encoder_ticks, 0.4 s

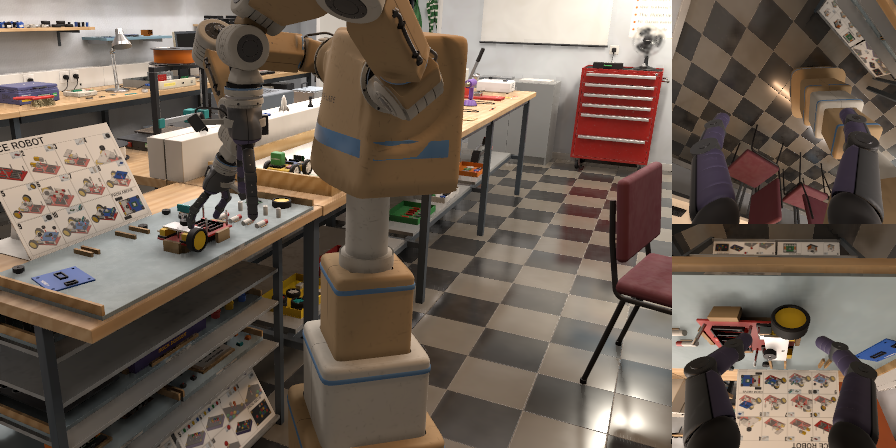R joints 101 -3 -129 114 -74 -16 159, 356 -195 103, 33 -30 -89, 68 73 1, 75, tips 0 -46 146, 0 46 146. L joints 141 46 -124 129 -74 29 -104, 304 313 299, 0 0 -100, 0 -100 0, 126, tips 0 75 146, 0 -74 147. Torso joints 609. Base. Camera 407 1311 588, -23 -92 -32, -97 24 2
3196,2017,583,3350,1201,1862,3858,75,0,-46,146,0,46,146,3655,2575,639,3510,1209,2382,867,126,0,75,146,0,-74,147,609,0,0,2048

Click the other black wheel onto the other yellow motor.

3234,2030,563,3406,1221,1868,3883,75,0,-46,146,0,45,146,3651,2575,637,3511,1210,2378,867,126,0,75,146,0,-74,147,611,0,0,2048
